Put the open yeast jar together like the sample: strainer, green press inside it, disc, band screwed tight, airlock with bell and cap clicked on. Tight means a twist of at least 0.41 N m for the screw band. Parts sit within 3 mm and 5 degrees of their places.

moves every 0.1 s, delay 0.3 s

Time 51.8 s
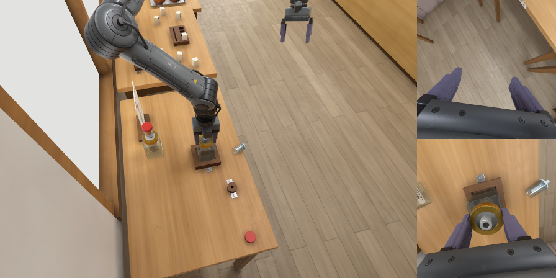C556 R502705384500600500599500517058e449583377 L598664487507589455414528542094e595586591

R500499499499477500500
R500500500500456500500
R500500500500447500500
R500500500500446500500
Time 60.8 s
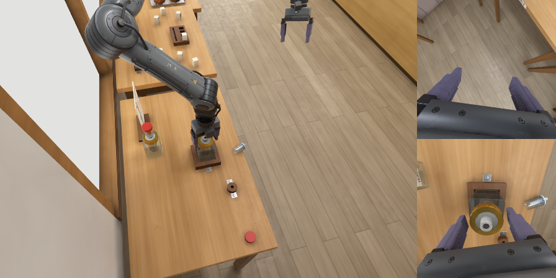C556 R502705384500600500589500545077e449583377 L598664488507589455414528542094e595586591

R508478502501465501500
R513489503501464502500
R519502504501464502500
R524511504501464502500
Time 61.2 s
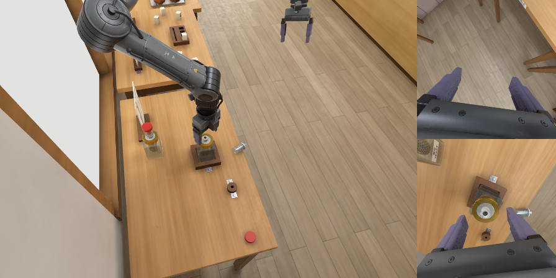C556 R503694384499600501563500578070e447577376 L598664487507589455414528542094e595586591

R528520505500464503500
R531526505500464502500e535532505
R532528506500463502500e537528506
R532527504499463502500
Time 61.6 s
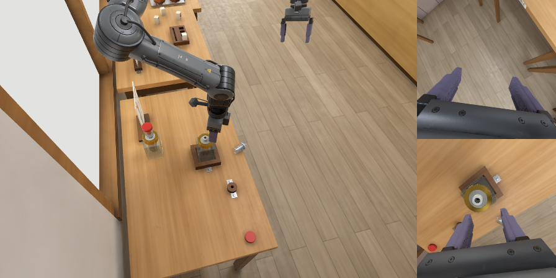C556 R514697386494600500506500600055e457587377 L598664487507589455414528542094e595586591

R530526504499464501500
R527524504498464501500
R522520503498463501500
R518516502498463501500
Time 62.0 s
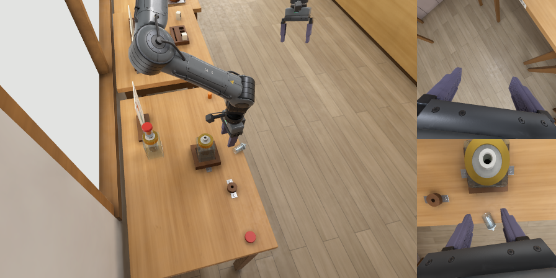C556 R528709388493600496452500588055e472599380 L598664488507589455414528542094e595587591

R512511500498464501500
R507508500498464501500
R504505500498463501500e504494498
R502503500498463500500
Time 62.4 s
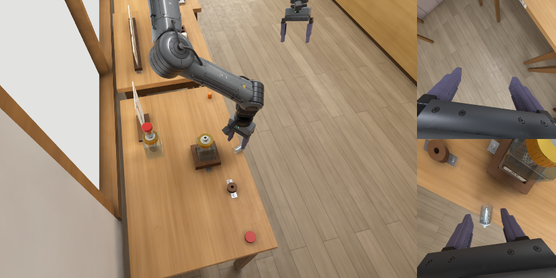C556 R535716389494599490416500554055e480603383 L598664488507589455414528542094e595587591

R501502499498464500500
R500503499498464500500
R502502500498463499500
R502502500498463499500
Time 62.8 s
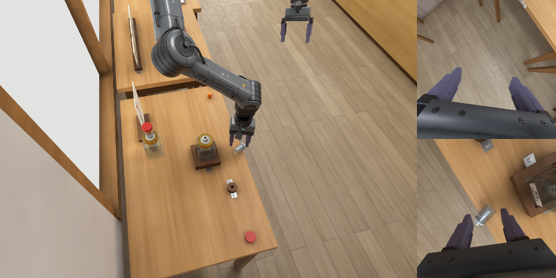C556 R537718389500599486400500502055e482601383 L598664487507589455414528542094e595586591

R501503500498464499500
R502503501499464499500
R502502501499463498500
R501502501499463498500e498491496
